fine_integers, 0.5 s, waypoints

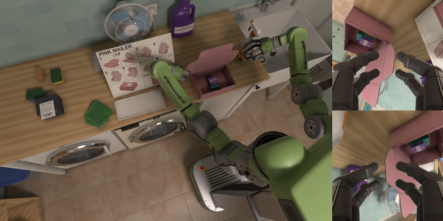R 645 -194 1085, 34 63 -70, -84 54 7, 30, tips 18 -23 147, 18 23 146, -18 22 147, -18 -23 147. L 632 203 1089, 22 -63 -74, 86 48 -15, 30, tips 18 23 147, 18 -23 147, -18 -23 147, -18 22 147. Base. Camera 114 508 2021, 34 -14 -93, -33 -94 2
64491,-19439,108472,-11316,21340,5595,2986,1816,-2314,14703,1842,2272,14628,-1842,2238,14652,-1842,-2281,14652,63233,20350,108917,12165,22087,-6439,2976,1847,2297,14658,1842,-2279,14681,-1842,-2253,14650,-1842,2242,14656,0,0,0

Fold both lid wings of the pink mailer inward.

66091,-18521,108472,-11909,19896,5688,2965,1817,-2360,14716,1842,2259,14646,-1842,2271,14661,-1842,-2258,14635,66826,19709,109117,13350,19240,-6421,2948,1847,2351,14715,1842,-2329,14700,-1842,-2385,14661,-1842,2311,14665,-30,-23,-6
